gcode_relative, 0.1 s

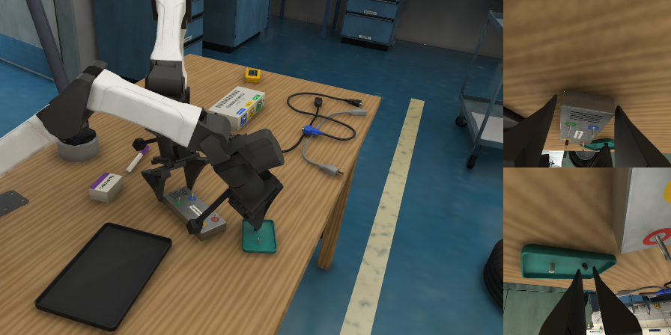R 525 35 21, 20 57 -79, -95 32 -1, 16. L 319 12 20, 41 -11 -90, 28 96 1, 75. Camera 905 -619 635, -44 72 -53, 82 57 8

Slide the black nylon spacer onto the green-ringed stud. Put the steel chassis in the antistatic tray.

T1 G91 G1 X-0.1 Y0.5 Z-0.5
